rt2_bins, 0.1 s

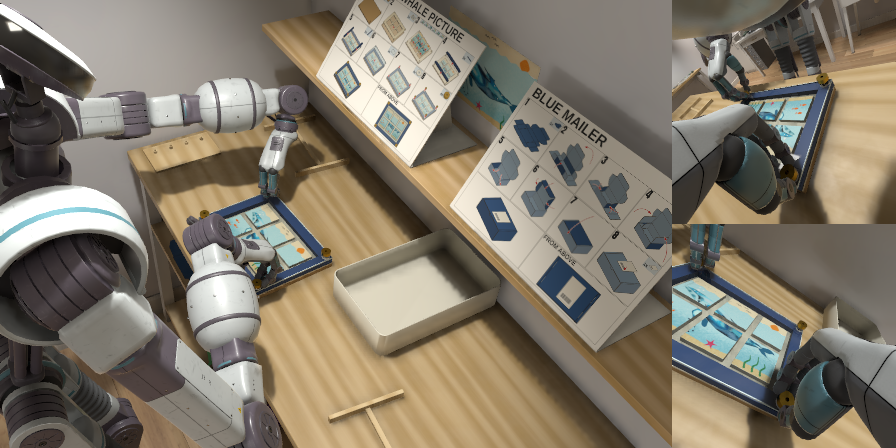R 452 98 52, 0 1 -100, 100 0 0, 13, tips 13 43 152, 34 73 153, 9 79 154. L 649 392 54, 1 -2 -100, 68 73 -1, 9, tips 23 -43 152, 33 -80 156, 8 -65 150. Base. Camera -26 -972 1342, 40 61 -68, 86 -51 5

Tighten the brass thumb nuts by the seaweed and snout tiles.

0 128 128 128 128 128 128 254 129 128 128 128 128 128 128 128 128 128 128 128 128 128 128 255 128 130 129 128 128 128 128 127 128 128 128 128
